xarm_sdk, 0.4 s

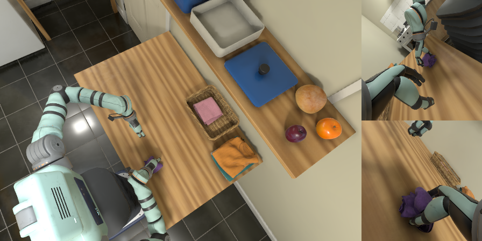R 366 27 14, 0 1 -100, 96 29 0, 44, tips 13 15 107, 17 67 108, 4 76 105. L 387 209 102, 0 0 -100, -17 99 0, 39, tips 12 -13 104, 18 -65 105, 3 -66 105. Base. Camera 345 -118 1221, 23 22 -95, 84 -54 8
right.set_servo_cartesian([365.6, 26.9, 13.8, -180.0, -0.3, 106.9])
right.set_gripper_position(468)
right.move_thumb(13.0, 14.8, 107.1)
right.move_index(17.2, 67.4, 107.6)
right.move_middle(3.7, 76.1, 105.5)
left.set_servo_cartesian([387.3, 209.4, 102.1, -179.9, 0.0, -170.4])
left.set_gripper_position(415)
left.move_thumb(12.2, -13.5, 104.4)
left.move_index(17.7, -65.2, 105.0)
left.move_middle(3.4, -65.7, 105.1)
base.move(0.0, 0.0, 0.0)

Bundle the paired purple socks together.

right.set_servo_cartesian([367.1, 26.8, 12.3, -180.0, -0.3, 106.9])
right.set_gripper_position(0)
right.move_thumb(14.5, 41.6, 98.1)
right.move_index(17.1, 43.0, 101.2)
right.move_middle(3.7, 50.0, 102.8)
left.set_servo_cartesian([388.4, 209.6, 101.6, -179.9, 0.0, -170.4])
left.set_gripper_position(414)
left.move_thumb(12.3, -13.3, 104.4)
left.move_index(17.7, -65.2, 104.9)
base.move(0.0, -0.2, 0.0)
